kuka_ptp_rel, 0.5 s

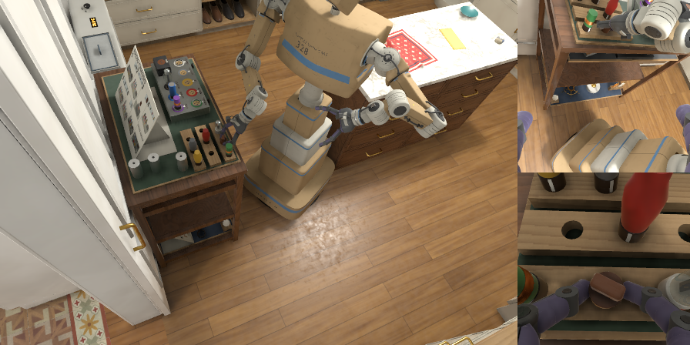R joints 45 -1 -62 69 24 -90 150, 543 -122 927, 54 -30 -79, -48 -88 0, 23, tips 0 -18 145, 0 22 146. L joints 55 68 -28 129 -73 18 -150, 355 222 1148, 26 -69 -67, -61 -66 44, 126, tips 0 75 146, 0 -74 147. Torso joints 588. Base. Camera 1260 525 2224, -45 -28 -85, -63 77 8

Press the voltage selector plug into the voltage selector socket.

R: PTP_REL {A1 4.35, A2 6.42, A3 2.44, A4 16.84, A5 0.69, A6 -14.08, A7 -5.55}
R: GRIP(8.4)
L: PTP_REL {A1 0.05, A2 -0.04, A3 -0.01, A4 0.06, A5 -0.03, A6 -0.04, A7 0.09}
